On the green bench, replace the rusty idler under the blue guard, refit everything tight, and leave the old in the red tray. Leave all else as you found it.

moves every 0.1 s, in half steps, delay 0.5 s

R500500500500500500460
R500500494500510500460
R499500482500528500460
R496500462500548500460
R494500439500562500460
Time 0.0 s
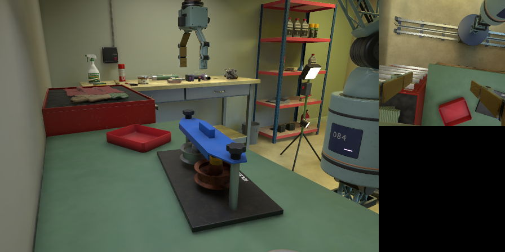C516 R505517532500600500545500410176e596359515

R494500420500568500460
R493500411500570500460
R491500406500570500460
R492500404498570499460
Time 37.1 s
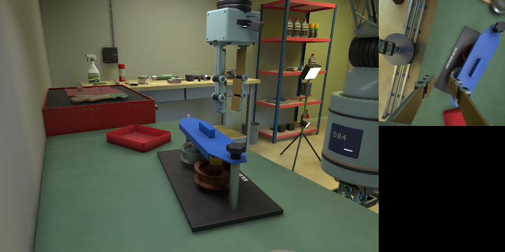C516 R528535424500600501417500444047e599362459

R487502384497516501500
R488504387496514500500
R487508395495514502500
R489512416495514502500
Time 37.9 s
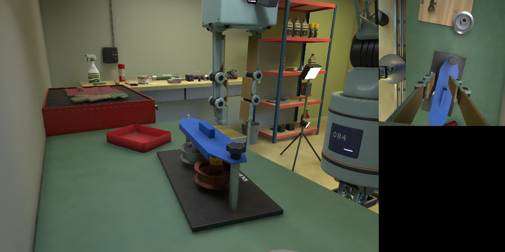C516 R523530376501600502407501464047e596375433

hold
hold
R503510493
R503520486
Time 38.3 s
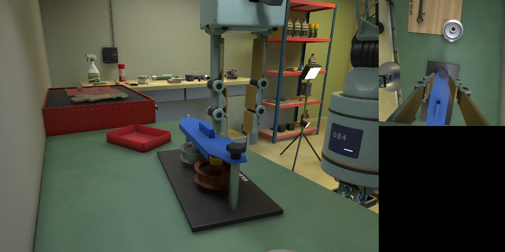C516 R522533363501600501404501471047e594381426

R501530487
R500530496
R500526500500502500500
R500518500
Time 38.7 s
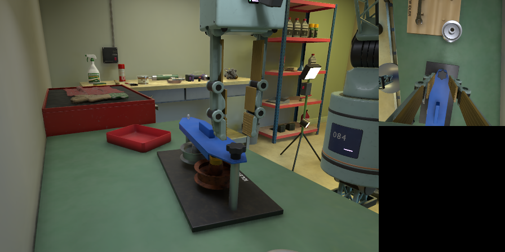C516 R522533363500600500404500472047e594380426

R500508500
hold
hold
R500500500499500502460
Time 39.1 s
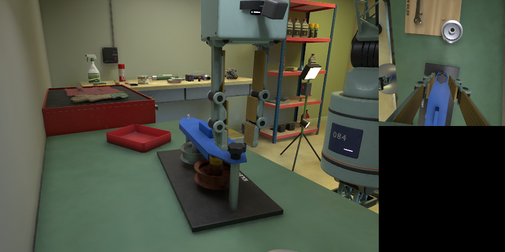C516 R522538361500600500404500472047e593383424

R500500500500500500460
R500500500500500500460
R498500499500500500462
hold
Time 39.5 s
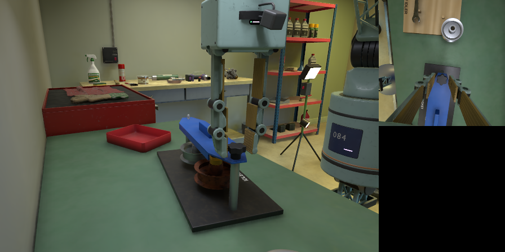C516 R522540361500600500404500473047e592384423

hold
R500502500500494500500
R500502500500466500500
R500502500500434500500
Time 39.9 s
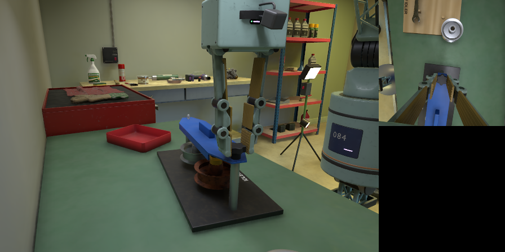C516 R522540361500600500404500473032e592384423

R500500500500418500500
R500500500500416500500
R500500500500416500500
R500500500500416500500
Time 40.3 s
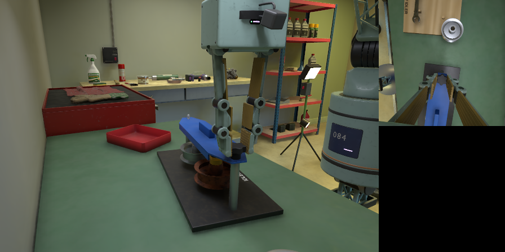C516 R522540361500600500404500471031e592384423

R500502500500416500500
R500502500500416500500
R500502500500416500500
R500502500500416500500
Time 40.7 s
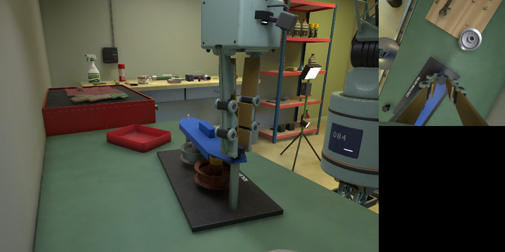C516 R522540361500600500432500427031e592384423

R500500500500418500500
R500500500500418500500
R500500500500416500500
R500502500500416500500
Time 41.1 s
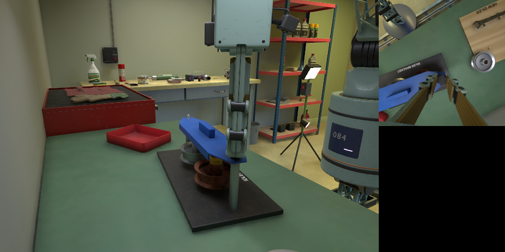C516 R522540361500600500487500401031e592384423

R500502500500416500500
R500502500500416500500
R500502500500418500500
R500502500500418500500
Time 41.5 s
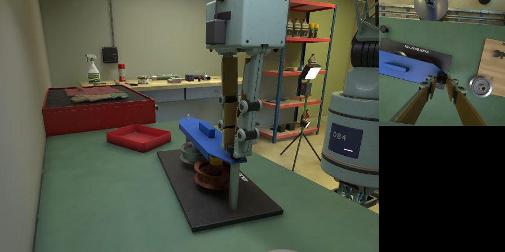C516 R522540361500600500546500411031e592384423

R498502499500416500500
R498500499500416500500
R500500500500416500500
R500500500500416500500
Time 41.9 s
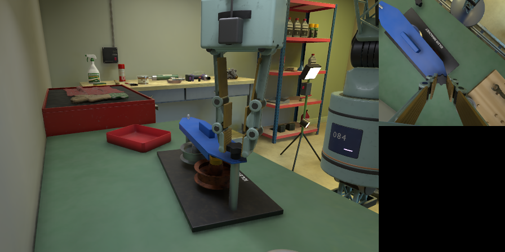C516 R522540361500600500589500454031e593384423

R500500500500418500500
R498502499500418500500
R498502499500416500500
R500502500500416500500
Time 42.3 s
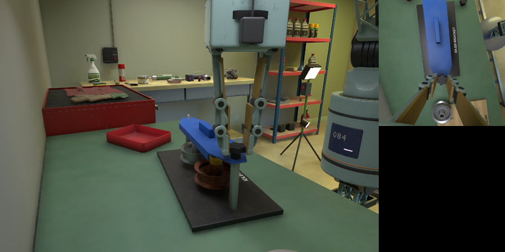C516 R522540361500600500599500512031e593384423

R500502500500416500500
R500502500500416500500
R498502499500416500500
R500500500500418500500
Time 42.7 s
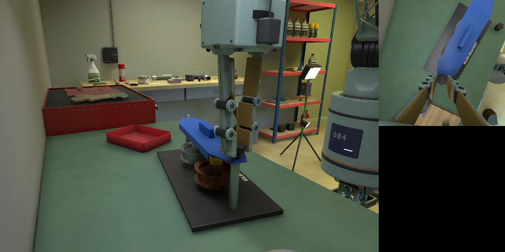C516 R522540361500600500574500567031e592384423

R500500500500416500500
R500500500500416500500
R500500500500434500500
R500502500500468500500
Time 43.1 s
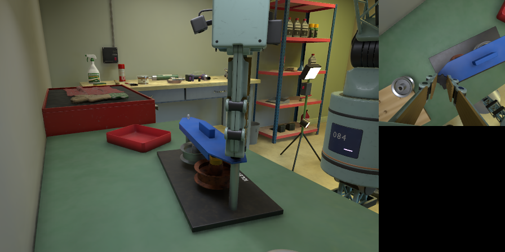C516 R522540361500600500522500598031e592384423

hold
hold
R500502500500500500513
hold
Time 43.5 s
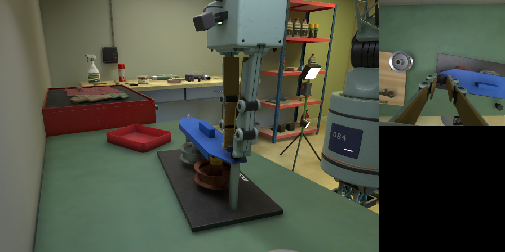C516 R522540361500600500462500593031e592384423

hold
hold
hold
hold
R498498499500506500500
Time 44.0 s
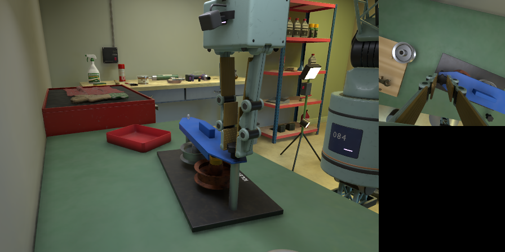C516 R522540361500600500449500586031e592384423

R500498500500534500500
R500500500500564500500
R500502500500580500500
R500500500500584500500
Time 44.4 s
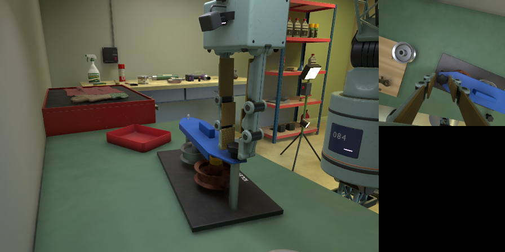C516 R522540361500600500449500586044e592384423

R500500500500584500500
R500500500500584500500
R500500500500584500500
R500500500500582500500
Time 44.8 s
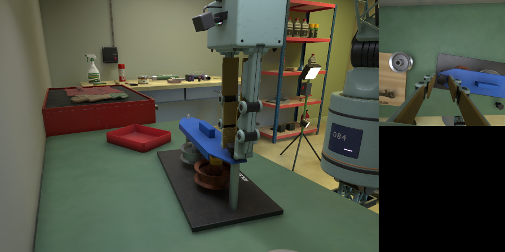C516 R522540361500600500478500598044e592384423

R500498500500582500500
R500500500500582500500
R500500500500584500500
R500500500500584500500
